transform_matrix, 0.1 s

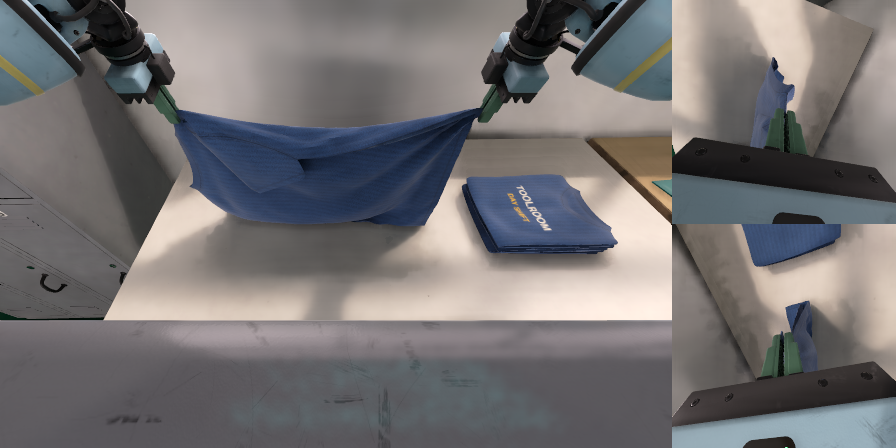R 585 -298 1158, 25 0 -97, -97 1 -25, 4. L 584 325 1157, 24 0 -97, 97 0 24, 4. Base. Head 0 52. Camera 91 0 1432, 62 0 -79, 0 -100 0
right matrix: -0.005 -0.969 0.246 0.585 -1.000 0.005 -0.001 -0.298 -0.001 -0.246 -0.969 1.158; gripper: 0.004
left matrix: -0.003 0.971 0.237 0.584 1.000 0.003 -0.001 0.325 -0.002 0.237 -0.971 1.157; gripper: 0.004
base: 0.000 0.000 0.000
head: 0.000 0.908

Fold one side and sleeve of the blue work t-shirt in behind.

right matrix: -0.006 -0.972 0.233 0.573 -1.000 0.006 0.001 -0.297 -0.003 -0.233 -0.972 1.129; gripper: 0.002
left matrix: -0.003 0.973 0.229 0.572 1.000 0.005 -0.010 0.325 -0.011 0.229 -0.973 1.129; gripper: 0.000
